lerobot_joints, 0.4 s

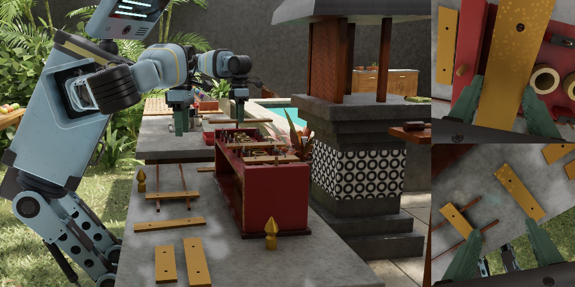R joints 131 74 -85 135 106 -100 84, 346 -308 280, 0 0 -100, -36 -93 0, 54. L joints 128 13 -98 69 103 -89 -125, 592 64 248, 0 -1 -100, 0 -100 1, 48. Torso joints 403. Base. Camera 273 -1517 506, 14 97 -22, 99 -14 -1
{"right_j1.pos": 130.9, "right_j2.pos": 73.8, "right_j3.pos": -84.9, "right_j4.pos": 135.0, "right_j5.pos": 106.1, "right_j6.pos": -100.0, "right_j7.pos": 83.6, "right_grip.pos": 49, "left_j1.pos": 128.4, "left_j2.pos": 13.2, "left_j3.pos": -98.2, "left_j4.pos": 68.6, "left_j5.pos": 102.8, "left_j6.pos": -88.5, "left_j7.pos": -125.4, "left_grip.pos": 43, "t1.pos": 402.6, "forward.pos": 0.0, "left.pos": 0.0, "turn_left.pos": 0.0}

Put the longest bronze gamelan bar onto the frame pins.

{"right_j1.pos": 130.9, "right_j2.pos": 73.8, "right_j3.pos": -84.9, "right_j4.pos": 135.0, "right_j5.pos": 106.1, "right_j6.pos": -100.0, "right_j7.pos": 83.6, "right_grip.pos": 49, "left_j1.pos": 127.9, "left_j2.pos": 12.9, "left_j3.pos": -98.3, "left_j4.pos": 69.0, "left_j5.pos": 102.3, "left_j6.pos": -88.1, "left_j7.pos": -124.8, "left_grip.pos": 34, "t1.pos": 402.8, "forward.pos": -0.1, "left.pos": 0.1, "turn_left.pos": 0.0}
